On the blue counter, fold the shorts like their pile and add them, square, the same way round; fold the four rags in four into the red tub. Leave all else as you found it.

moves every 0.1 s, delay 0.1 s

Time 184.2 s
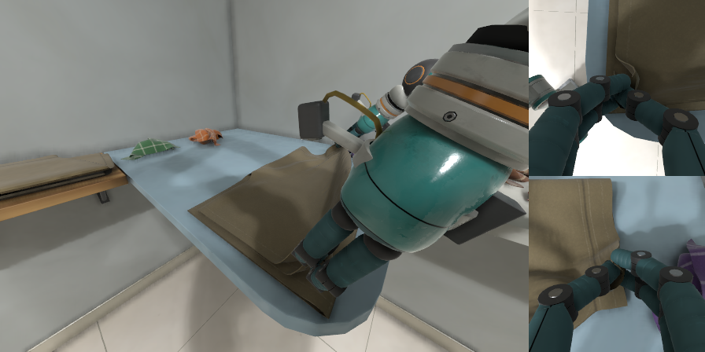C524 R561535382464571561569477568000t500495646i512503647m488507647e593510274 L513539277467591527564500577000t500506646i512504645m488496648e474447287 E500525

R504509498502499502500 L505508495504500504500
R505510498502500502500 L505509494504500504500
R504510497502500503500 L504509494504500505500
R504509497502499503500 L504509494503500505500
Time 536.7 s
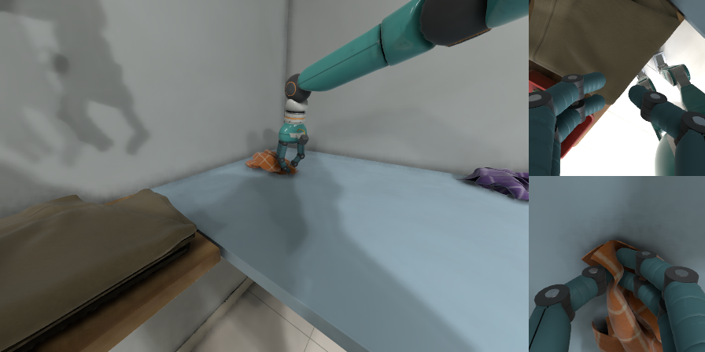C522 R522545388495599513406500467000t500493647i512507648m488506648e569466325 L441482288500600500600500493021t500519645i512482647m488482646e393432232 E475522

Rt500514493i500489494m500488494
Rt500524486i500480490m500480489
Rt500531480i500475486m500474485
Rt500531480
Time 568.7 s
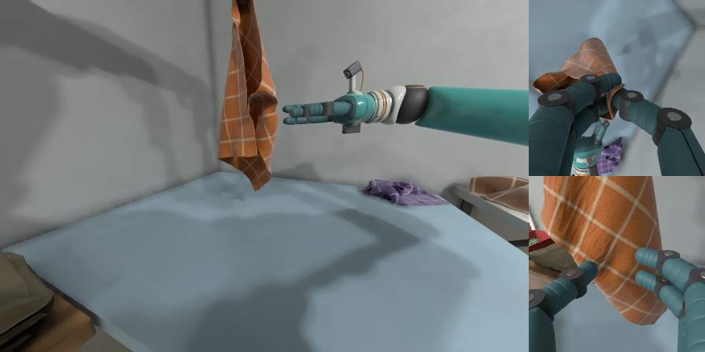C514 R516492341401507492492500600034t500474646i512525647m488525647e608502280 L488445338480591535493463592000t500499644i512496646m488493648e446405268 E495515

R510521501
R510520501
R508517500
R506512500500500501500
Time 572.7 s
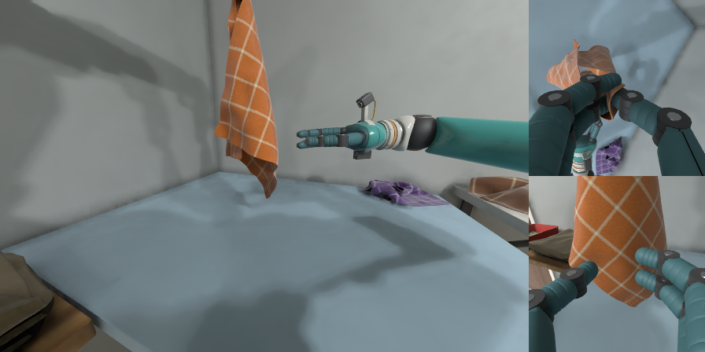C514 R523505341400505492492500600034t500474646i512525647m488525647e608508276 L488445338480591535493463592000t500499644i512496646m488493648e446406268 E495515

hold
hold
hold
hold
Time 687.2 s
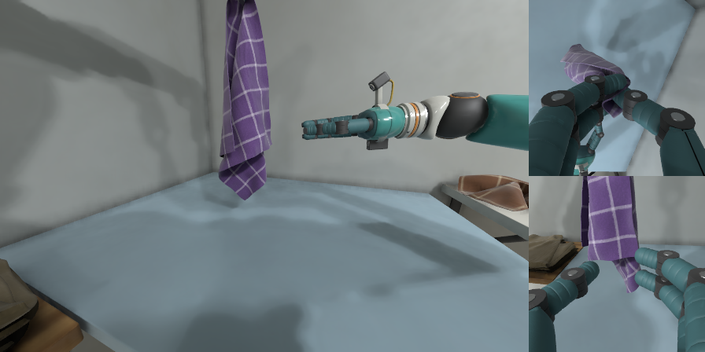C516 R522501334402509518518500598033t500475646i512525647m488525647e618506261 L486446336481592535507466594000t500503645i512500644m488497648e444408266 E495515

R497501498500498501500t500506499i500495499m500496499 L498500504496515506500
R497502497500498500500t500498501i500500501m500500501 L498500504496515506500
R497502498500498500500i500501500 L498500504496515506500
R497501498500498501500 L498500504496516505500
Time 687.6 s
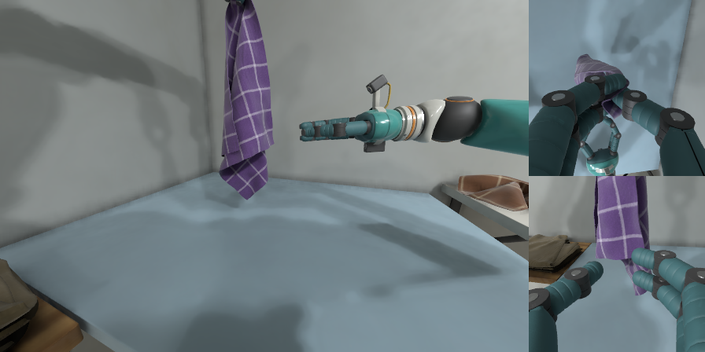C516 R520502333401508515515500599027t500478645i512522647m488522646e617508261 L485446338480592534531473591000t500502645i512500645m488498647e444410268 E495515

R497501498500498501500i500501500 L497500504496516505500
R497502498 L497500504496515506500
R497502498501498500500 L498500504496515506500
R498502498 L499500504496515505500
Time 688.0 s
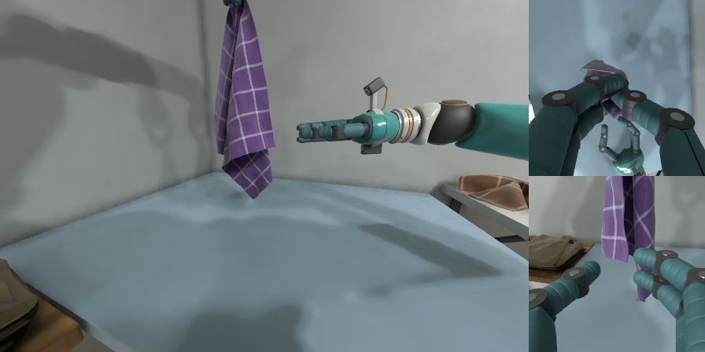C516 R519502333401507512512500599030t500476646i512523647m488523647e615509262 L484446340480592532554483582000t500502645i512500646m488497647e445411270 E495515

R497502498500498500500 L499500504496515504500
R497502497500498501500 L499500504495516504500
R497502498500498501500 L499500504495516504500
R498503498500498500500 L499500504496516504500
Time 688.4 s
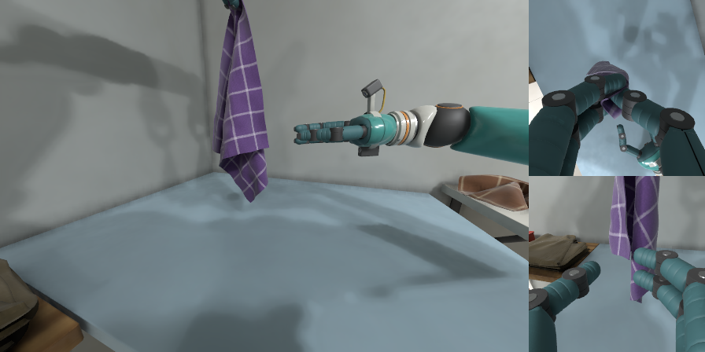C516 R517503331401506509509500600030t500476646i512523647m488523647e614510263 L484446341482594530573492568000t500502645i512500646m488497647e446413272 E495515

R497502498500498500500 L499500504496516504500
R497502498 L499500504496515504500
R497502498500498501500 L500500505496516504500
R497502498 L500500504495516504500
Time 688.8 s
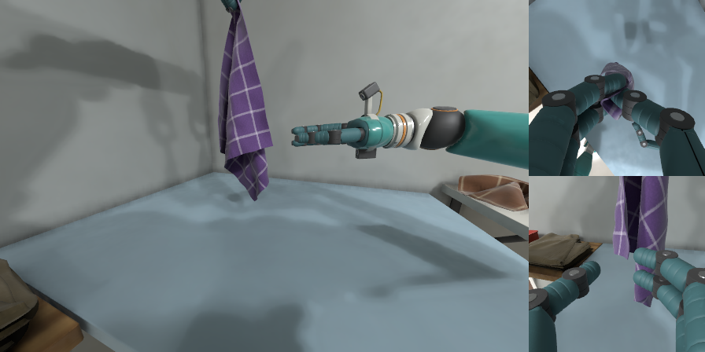C516 R516504331400506507507500600030t500476646i512523647m488523647e613511263 L484446343483594529587501549000t500502645i512500646m488497648e447415273 E495515

R497502498500498500500 L499500504495515503500
R498501498500498500500 L499500503497512503500
R499501499 L499500502498509502500
L500500501499505501500
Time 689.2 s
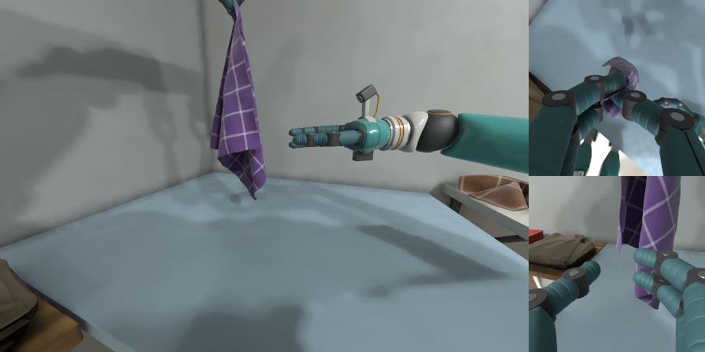C516 R515505330400505504504500600030t500476646i512523647m488523647e612512264 L484446345484595526595508530000t500502645i512500646m488497648e450418274 E495515

hold
R500500500
hold
hold
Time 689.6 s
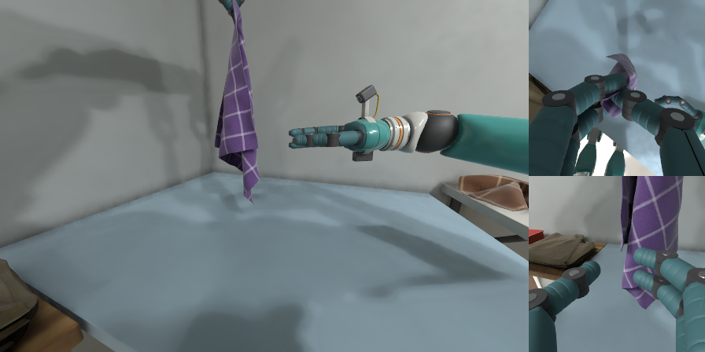C516 R515505330400505504504500600030t500476646i512523647m488523647e612512264 L484446345484595526596508527000t500502645i512500646m488497648e450418275 E495515

hold
hold
hold
hold
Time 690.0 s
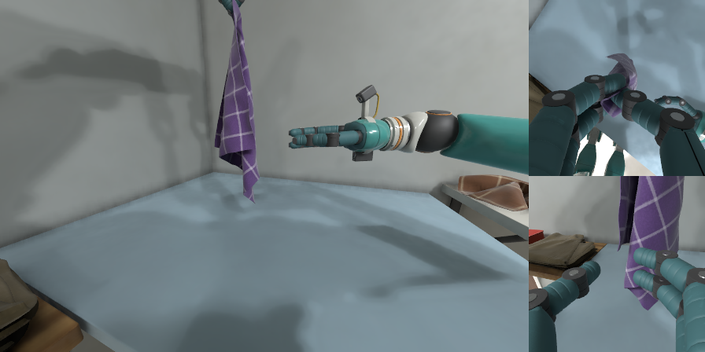C516 R515505330400505504504500600030t500476646i512523647m488523647e612512264 L484446345484595526596508527000t500502645i512500646m488497648e450418275 E495515

hold
hold
hold
hold
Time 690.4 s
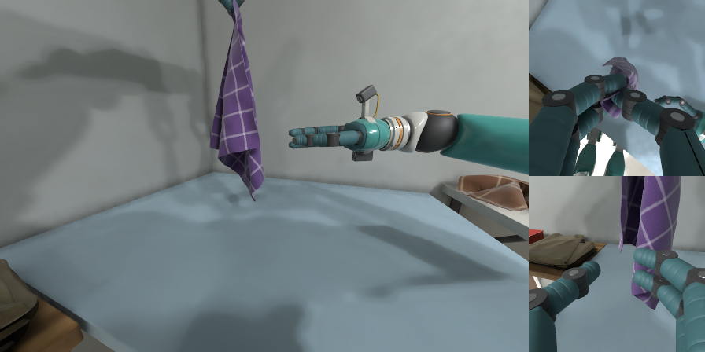C516 R515505330400505504504500600030t500476646i512523647m488523647e612512264 L484446345484595526596508527000t500502645i512500646m488497648e450418275 E495515

hold
hold
hold
hold
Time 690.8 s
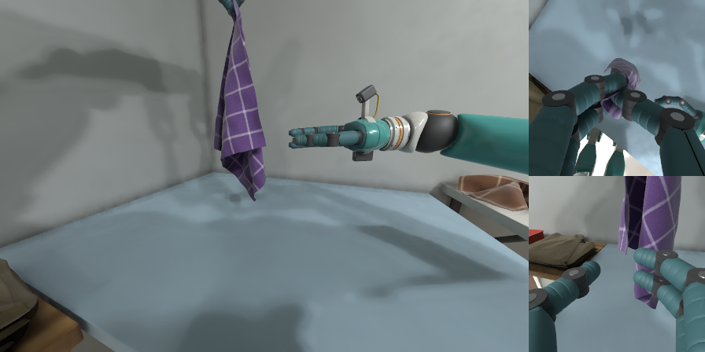C516 R515505330400505504504500600030t500476646i512523647m488523647e612512264 L484446345484595526596508527000t500502645i512500646m488497648e450418275 E495515

hold
hold
hold
hold
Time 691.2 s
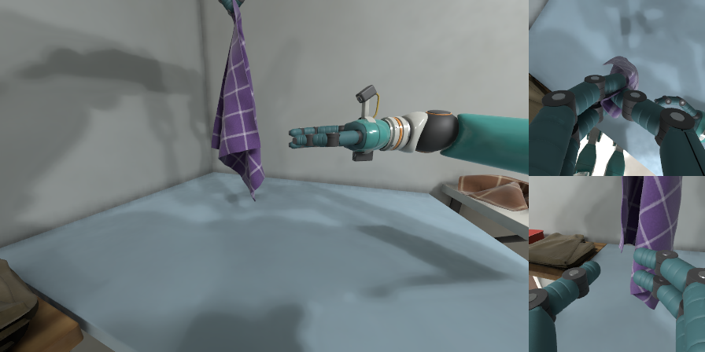C516 R515505330400505504504500600030t500476646i512523647m488523647e612512264 L484446345484595526596508527000t500502645i512500646m488497648e450418275 E495515

hold
hold
hold
R495501500t500501500i500499500m500498500
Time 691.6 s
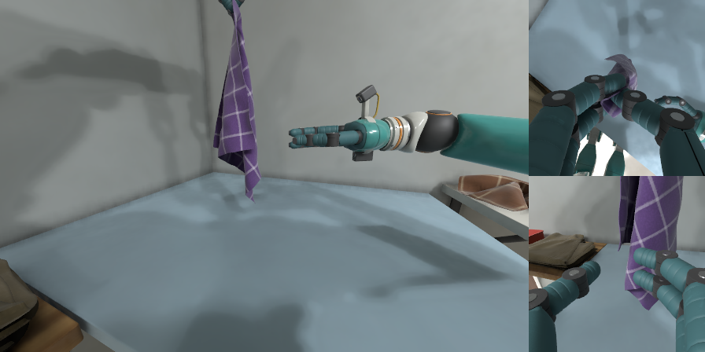C516 R515505330400505504504500600030t500476646i512523647m488523647e612512264 L484446345484595526596508527000t500502645i512500646m488497648e450418275 E495515

R490501501500499500500t500505499i500497499m500495499
R485501502500498500500t500502500i500498500m500498500
R482501502500498500500
R480502502500498500500m500501500
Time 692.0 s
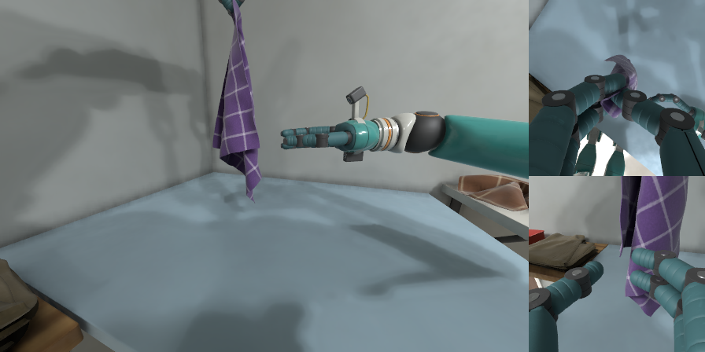C516 R510505330400505502502500600025t500479645i512521646m488520647e609513266 L484446345484595526596508527000t500502645i512500646m488497648e450418275 E495515

R480502502500498500500e489500511
R480503502
R480502502500499500500
R480501502500498500500
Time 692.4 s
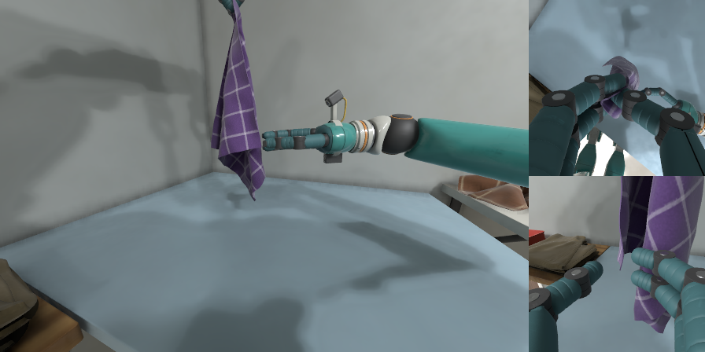C515 R503506336400505497497500600026t500478645i512521646m488521647e607513278 L485446349484595526595508529000t500502645i512500646m488497648e453418278 E495515

R481502502500498500500
R485502501
R489501501500499500500
R494501501
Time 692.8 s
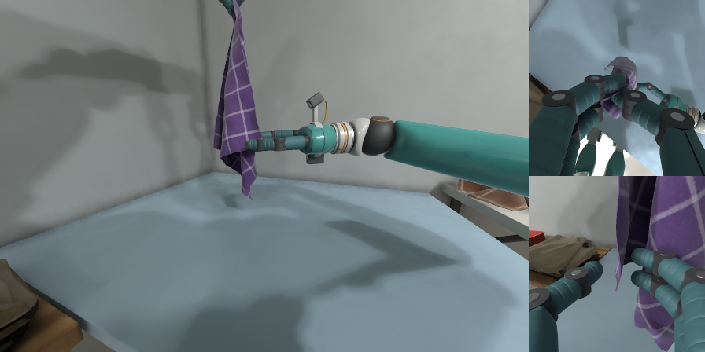C516 R494507332400505497497500600026t500478645i512521647m488521647e598515275 L484446345484595526596508527000t500502645i512500646m488497648e450418275 E495515

hold
hold
hold
hold
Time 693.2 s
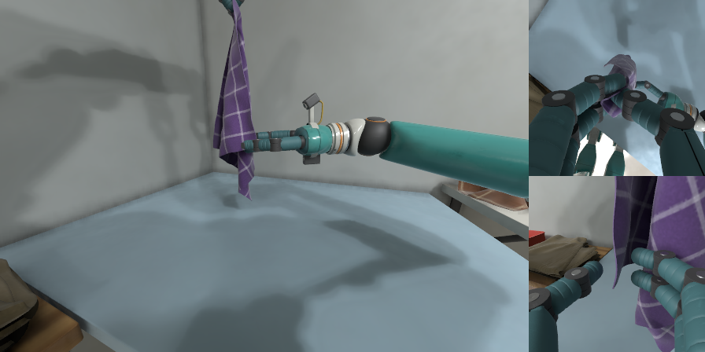C516 R493507332400505496496500600026t500478645i512521647m488521647e596515276 L484446345484595526596508527000t500502645i512500646m488497648e450418275 E495515

hold
hold
hold
hold
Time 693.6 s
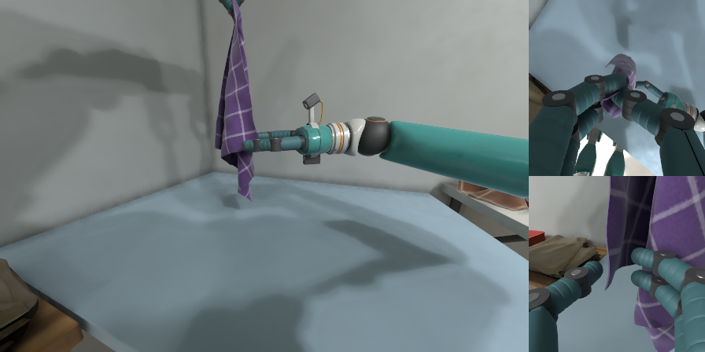C516 R493507332400505496496500600026t500478645i512521646m488521647e597515276 L484446345484595526596508527000t500502645i512500646m488497648e450418275 E495515

hold
hold
hold
hold
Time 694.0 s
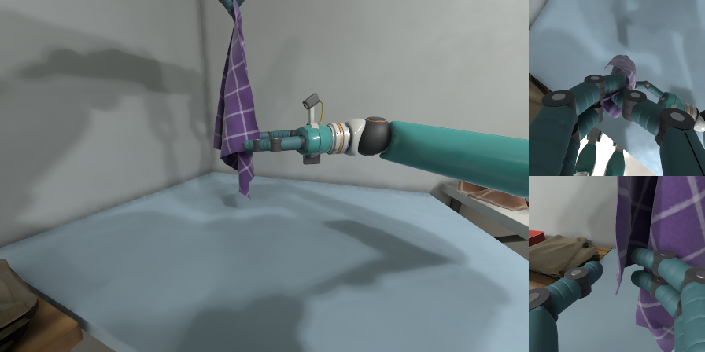C516 R493507332400505496496500600026t500478645i512521647m488521647e597515276 L484446345484595526596508527000t500502645i512500646m488497648e450418275 E495515

hold
hold
hold
hold
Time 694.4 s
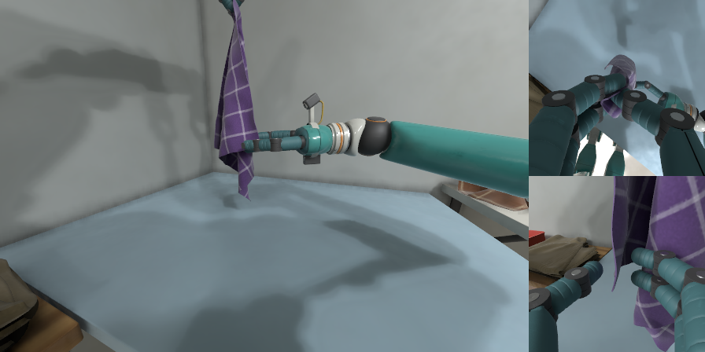C516 R493507332400505496496500600026t500478645i512521647m488521647e597515276 L484446345484595526596508527000t500502645i512500646m488497648e450418275 E495515

hold
hold
hold
hold
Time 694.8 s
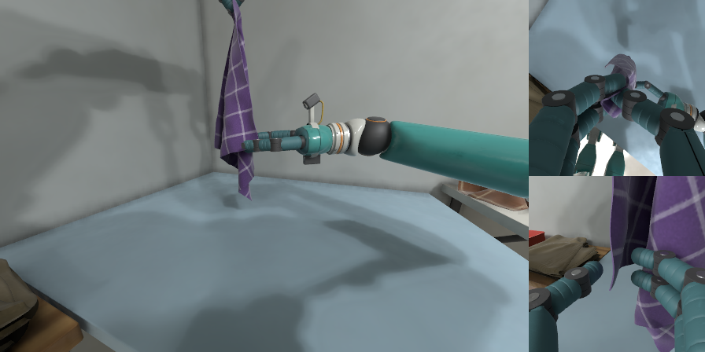C516 R493507332400505496496500600026t500478645i512521647m488521647e597515276 L484446345484595526596508527000t500502645i512500646m488497648e450418275 E495515

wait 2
Rt500505500i500495500m500495500
hold
Rt500505500i500495500m500495500
Rt500505500i500495500m500495500
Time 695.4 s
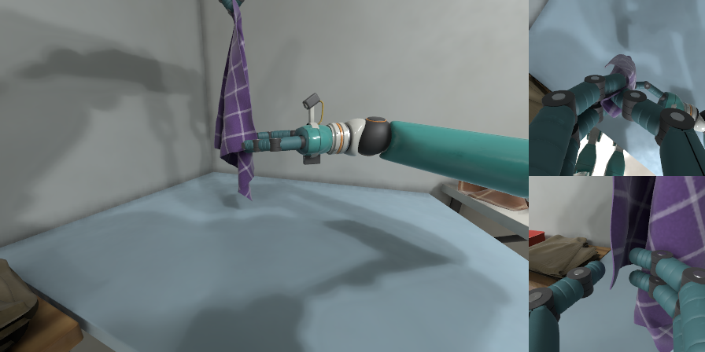C516 R493507332400505496496500600019t500482646i512518647m488518647e597515276 L484446345484595526596508527000t500502645i512500646m488497648e450418275 E495515

Rt500505500i500495500m500495500
Rt500505500i500495500m500495500
Rt500505500i500495500m500495500
Rt500505500i500495500m500495500
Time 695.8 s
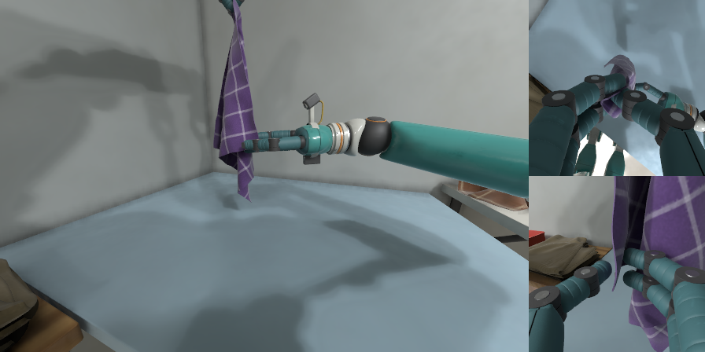C516 R493507332400505496496500600008t500487646i512513647m488512647e597515276 L484446345484595526596508527000t500502645i512500646m488497648e450418275 E495515

Rt500505500i500495500m500495500
Rt500505500i500495500m500494500
Rt500505500i500495500m500494500
Rt500506500i500494500m500494500
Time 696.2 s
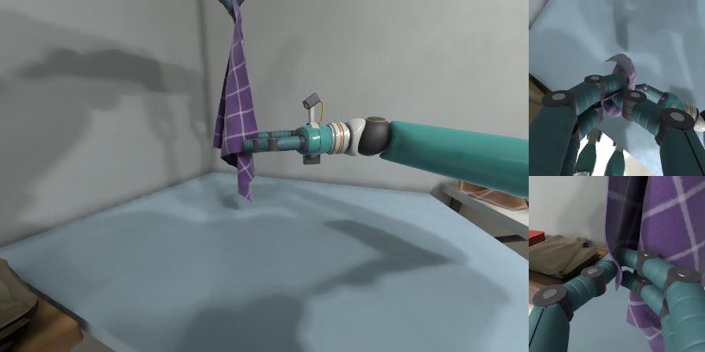C516 R493507332400505496496500600000t500492646i512508647m488507647e597515276 L484446345484595526596508527000t500502645i512500646m488497648e450418275 E495515

Rt500504499i500493499m500493499
Rt500510496i500492497m500491496
Rt500522488i500483491m500482491
Rt500531480i500476486m500475485
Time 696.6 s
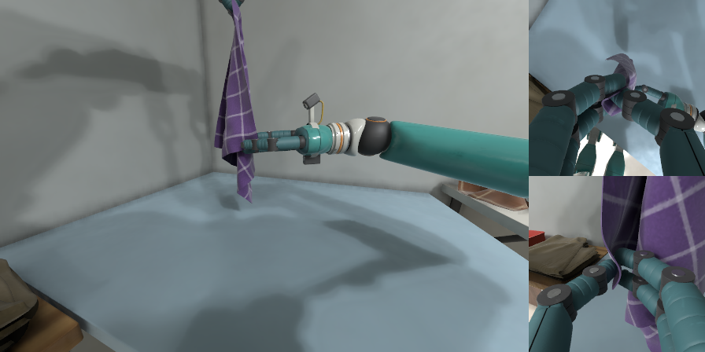C516 R493507332400505496496500600000t500493647i512506648m488505649e597515276 L484446345484595526596508527000t500502645i512500646m488497648e450418275 E495515

Rt500532479i500475485m500474485
Rt500530480m500476486
Ri500477487
hold
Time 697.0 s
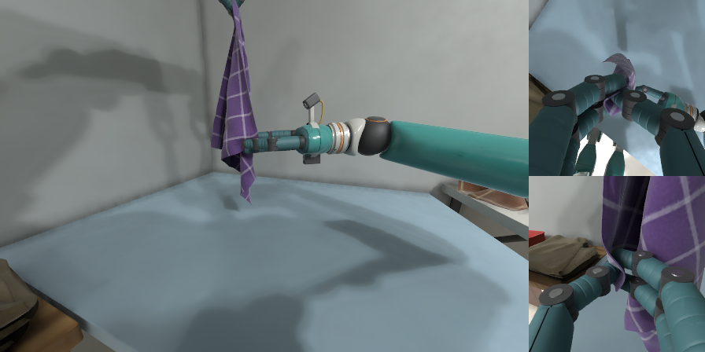C516 R493507332400505496496500600000t500497645i512503646m488502646e597515276 L484446345484595526596508527000t500502645i512500646m488497648e450418275 E495515

hold
hold
hold
hold
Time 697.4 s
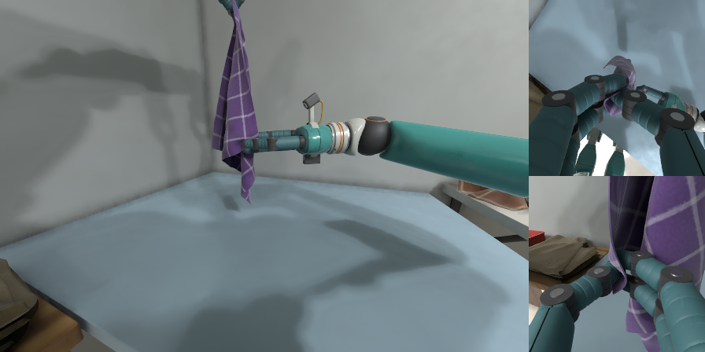C516 R493507332400505496496500600000t500498645i512502646m488502647e597515276 L484446345484595526596508527000t500502645i512500646m488497648e450418275 E495515

hold
hold
hold
hold
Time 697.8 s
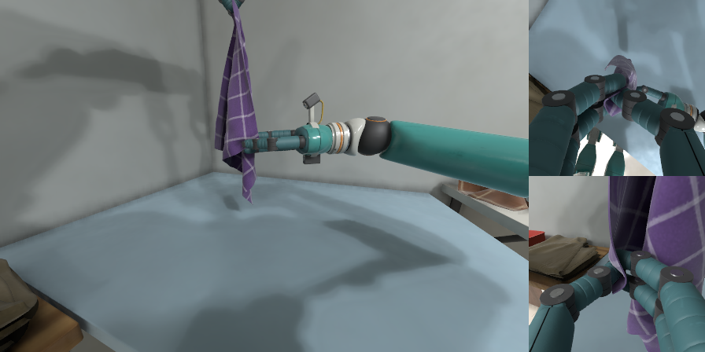C516 R493507332400505496496500600000t500498645i512502646m488501647e597515276 L484446345484595526596508527000t500502645i512500646m488497648e450418275 E495515

hold
hold
hold
hold
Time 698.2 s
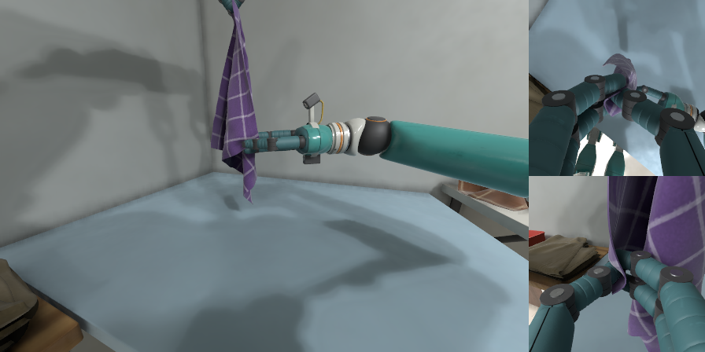C516 R493507332400505496496500600000t500498645i512502646m488501647e597515276 L484446345484595526596508527000t500502645i512500646m488497648e450418275 E495515

hold
hold
hold
hold
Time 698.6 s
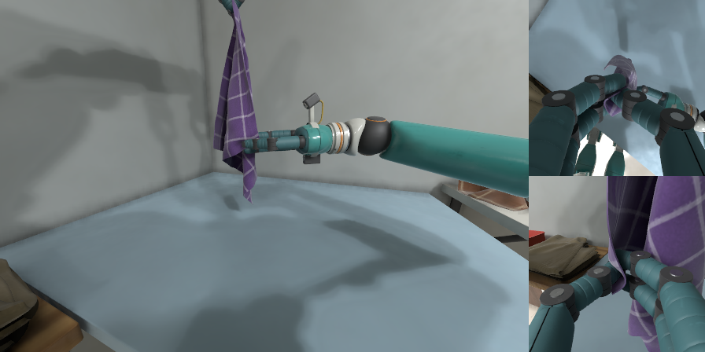C516 R493507332400505496496500600000t500498645i512502646m488501647e597515276 L484446345484595526596508527000t500502645i512500646m488497648e450418275 E495515

hold
R506498501501500497500 L499501500500498499500
R512496503502500493500 L499503499501494498500
R517494504502500490500 L498505499501491497500
R522491505503499488500 L498507499501489495500
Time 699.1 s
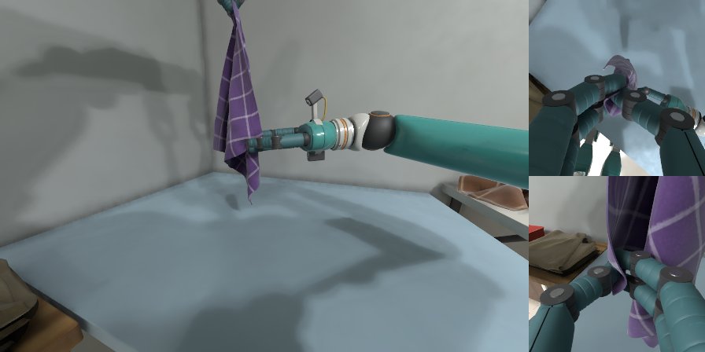C516 R495506333401510496496499600000t500498645i512502646m488501647e599512277 L483447345484595526595507532000t500502645i512499646m488497648e449418275 E495515

R524490507504499486500e517466505 L498508498502487495500
R524490507504500486500 L497508498502487495500
R524490506504500486500 L497508498502487495500e489496498
R523491506504499486500 L497509498501487495500e489497497
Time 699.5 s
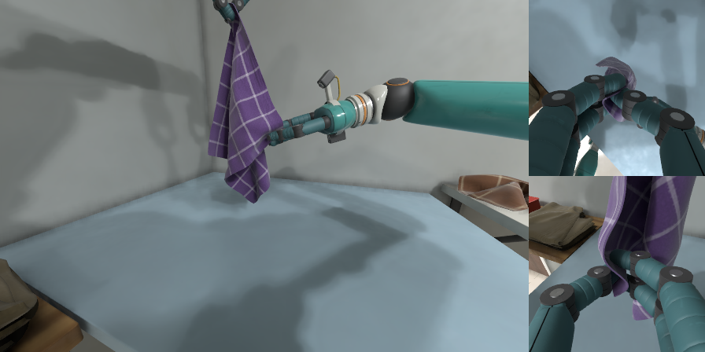C516 R506503335405530497495495600000t500498645i512502646m488501646e606498278 L482450344487596526587499549000t500502645i512499646m488497647e444417275 E495515

R521490506504500486500 L498508498502487495500
R518489504503500485500t500526482 L498509499502487494500
R517487505504501484500 L497509499501487494500
R514486506504502485500 L497510499501487495500
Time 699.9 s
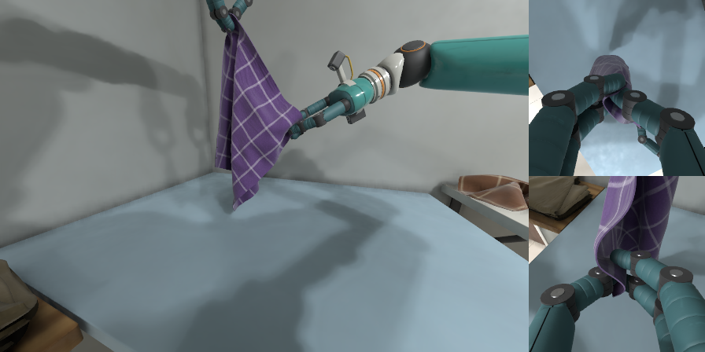C516 R515499337413550499493491599000t500499644i512502646m488501646e609486279 L481454343489596527576491565000t500502645i512499646m488498647e439416274 E495515

R513486506505502485500 L498512499501487495500
R513487506505502485500 L498511499501487495500
R514486506505503485500 L497511498500487495500
R513486506504503484500 L497511498500487495500
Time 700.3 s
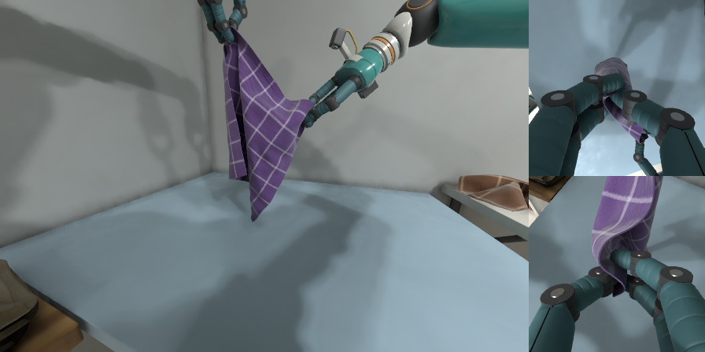C516 R522493340427568505493486599000t500499644i512502646m488501646e609475281 L480459343491596526560484578000t500502645i512498646m488498647e435417275 E495515

R513486506504502484500 L498512498501487495500
R512487505505502485500 L498511499501487495500
R511487505505503485500 L497511499500487495500
R510486505504503484500 L498511499500487495500
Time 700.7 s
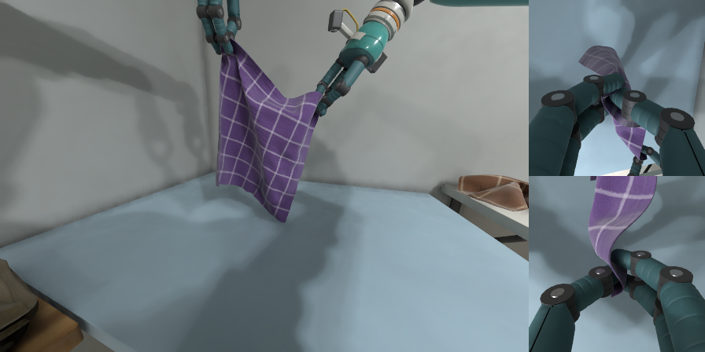C516 R528488342445583512493481598000t500499644i512503647m488501647e607466283 L479464342493596526542479589000t500502644i512499646m488499647e431417275 E495515

R509486504503503484500 L498511499501487495500
R507487503503503485500e487480506 L497509500501487495500
R506487503503503485500e486478505 L497509500501487495500
R506487503503504484500e484481506 L497509500500487495500
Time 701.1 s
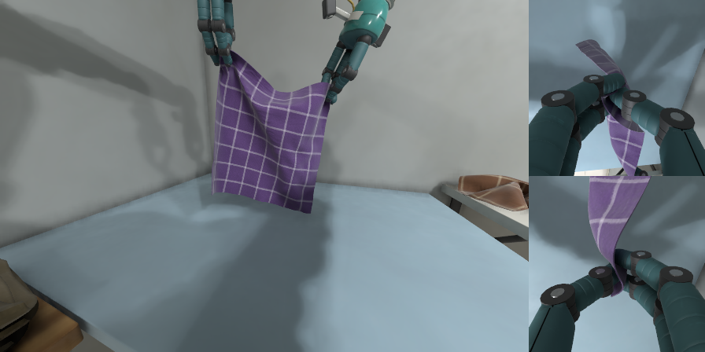C516 R533482344467592519493478597000t500500644i512503647m488501647e602457286 L478469342496597525522476595000t500502644i512499646m488499647e428418275 E495515

R506486503503504484500 L497508500500487495500
R506489503503504485500 L497510500500487496500e497499498
R505489503503503488500 L498506500501489497500
R504493502502502491500 L500505499501493497500
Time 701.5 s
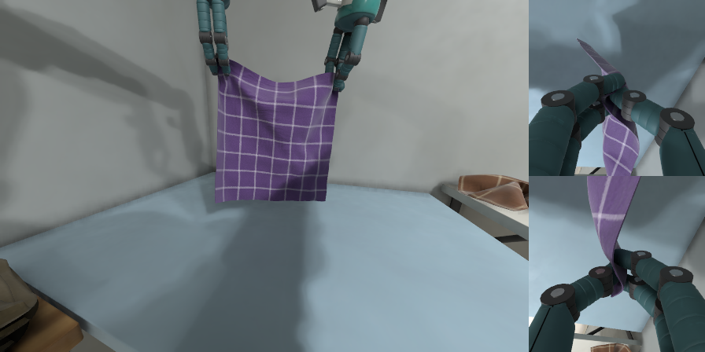C516 R536476346490597524493476597000t500500644i512503647m488501647e595449288 L477473342497597525501475597000t500501644i512499646m488499647e426418274 E495515

R502496501 L500504500500496498500
hold
L500500500
hold
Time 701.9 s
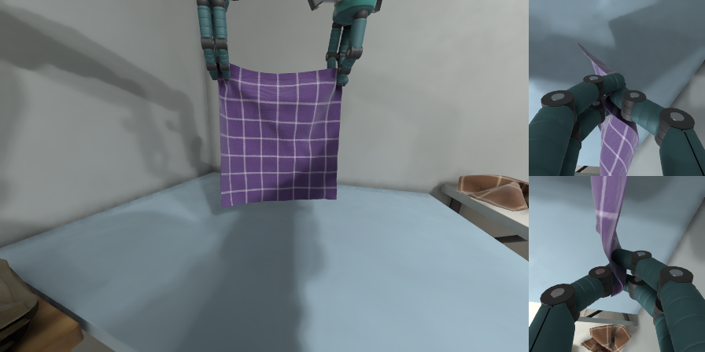C516 R537475346498597525493475596000t500500644i512503647m488501647e592447289 L477475342498597525493475596000t500501644i512499646m488499647e425418274 E495515

hold
hold
hold
hold
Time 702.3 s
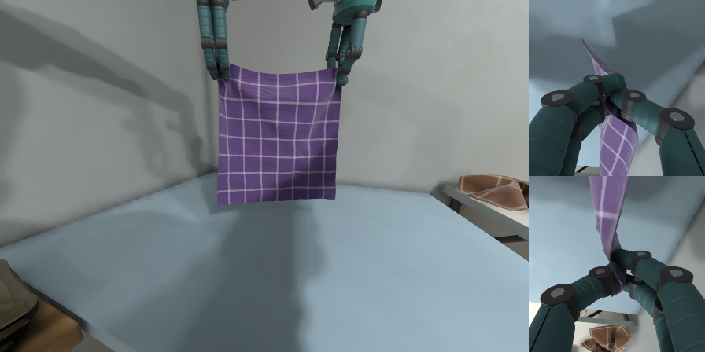C516 R537475346498597525493475596000t500500644i512503647m488501647e592447289 L477474342498597525493475596000t500501644i512499646m488499647e425418274 E495515

hold
hold
hold
hold
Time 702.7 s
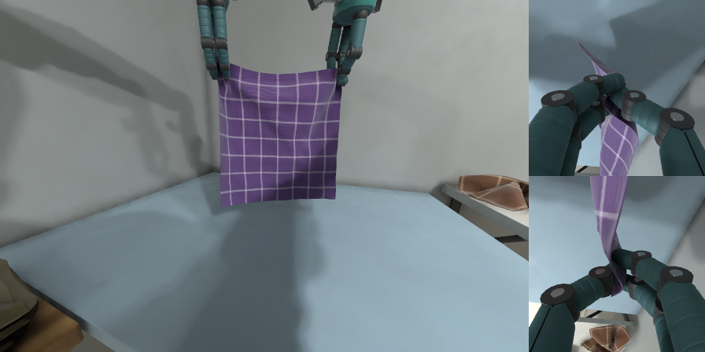C516 R537475346498597525493475596000t500500644i512503647m488501647e592447289 L477474342498597525493475596000t500501644i512499646m488499647e425418274 E495515

hold
hold
hold
hold
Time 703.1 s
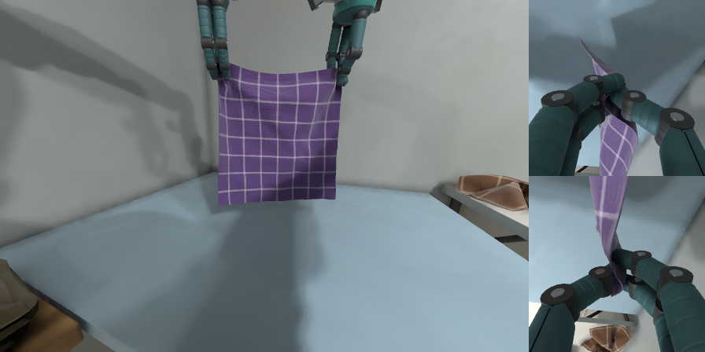C516 R537475346498597525493475596000t500500644i512503647m488501647e592447289 L477474342498597525493475596000t500501644i512499646m488499647e425418274 E495515

R500504503 L499504503
R501509506 L498509506
R502515510 L496514510501500500500
R502518512501500500500 L496517512
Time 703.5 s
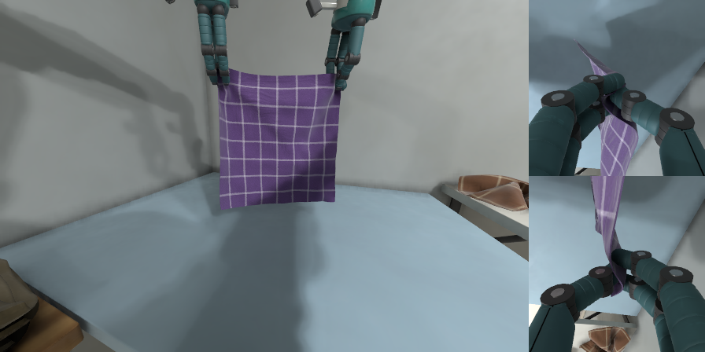C516 R538477348498597525493475596000t500500644i512503647m488501647e592448289 L476477344498597526493474596000t500501644i512499646m488499647e425419275 E495515

R501520510503500500500 L497520510502500500500
R501521505504500500500 L498521506503500500500
R501519499 L499520499
R501516493 L500517493
